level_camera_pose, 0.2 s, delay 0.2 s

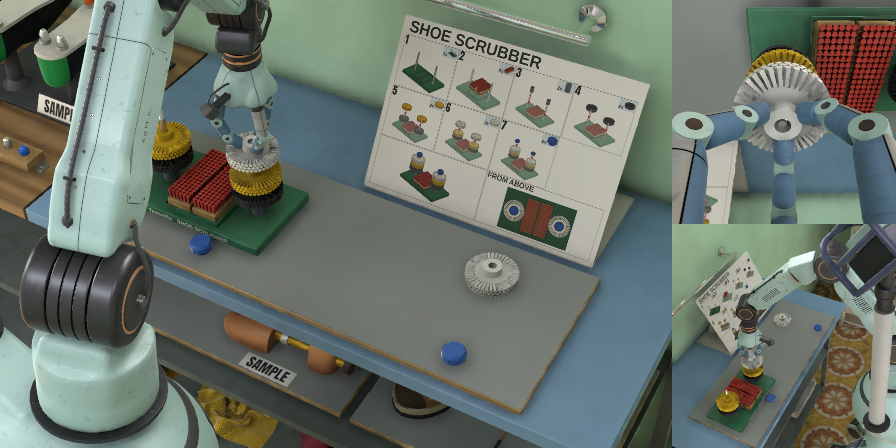R -174 1090 1388, 0 100 1, -48 -1 88, 23, tips 0 -20 146, 17 9 146, -16 9 146. Base. Camera 1274, -3 68 74, 100 4 0
R456772597500600501452499588023t500500500i500500500m500500500 B500500500

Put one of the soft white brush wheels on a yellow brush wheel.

R456777597500600501452499588008t500512494i486491492m515492492
